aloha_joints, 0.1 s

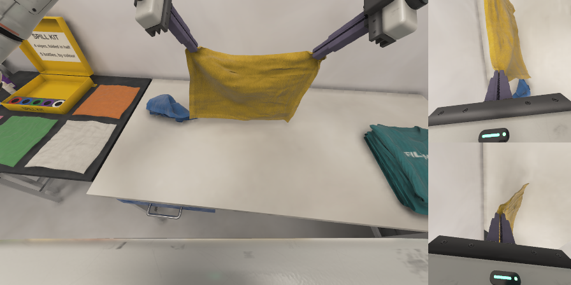R joints 118 60 -103 88 -73 66 -62, 598 -295 1146, 48 32 -81, -87 9 -48, 4. L joints 93 27 -67 75 85 -78 -54, 637 63 1147, 41 -42 -81, -87 9 -48, 3. Torso joints 391. Base. Head 0 54. Camera 143 0 1349, 58 0 -81, 0 -100 0
[1.621, 0.465, -1.174, 1.313, 1.480, -1.365, -0.936, 0.02, 2.054, 1.043, -1.794, 1.537, -1.275, 1.158, -1.077, 0.03, 0.391, 0.000, 0.000, 0.000, -0.002, 0.950]

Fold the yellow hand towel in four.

[1.574, 0.490, -1.198, 1.358, 1.455, -1.301, -0.929, 0.00, 2.033, 1.072, -1.841, 1.579, -1.294, 1.073, -1.085, 0.01, 0.392, 0.000, 0.000, 0.000, 0.001, 0.950]
